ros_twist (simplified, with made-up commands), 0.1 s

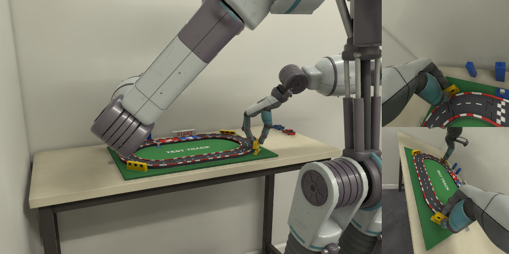R 434 -23 51, 0 -1 -100, 69 73 -1, 9, tips 22 43 153, 30 72 155, 6 72 154. L 660 436 34, 4 3 -100, -67 -74 -5, 9, tips 22 -42 153, 29 -71 154, 6 -71 154. Base. Camera -653 627 418, 91 -33 -25, -34 -94 -1

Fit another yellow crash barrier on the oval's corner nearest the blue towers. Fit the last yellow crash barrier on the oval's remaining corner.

right_twist: {linear: {x: 0.001, y: -0.001, z: -0.027}, angular: {x: 0.07, y: -0.05, z: -0.04}}
right_gripper: {position: 0.000}
right_thumb: {thumb_x: 0.000, thumb_y: 0.000, thumb_z: 0.000}
right_index: {index_x: 0.000, index_y: 0.000, index_z: 0.000}
right_middle: {middle_x: 0.000, middle_y: 0.000, middle_z: 0.000}
left_twist: {linear: {x: 0.000, y: 0.000, z: 0.000}, angular: {x: 0.00, y: 0.00, z: 0.00}}
left_gripper: {position: 0.000}
left_thumb: {thumb_x: 0.004, thumb_y: 0.017, thumb_z: 0.010}
left_index: {index_x: 0.000, index_y: 0.000, index_z: 0.000}
left_middle: {middle_x: 0.000, middle_y: 0.000, middle_z: 0.000}
cmd_vel: {linear: {x: 0.000, y: 0.000}, angular: {z: 0.00}}
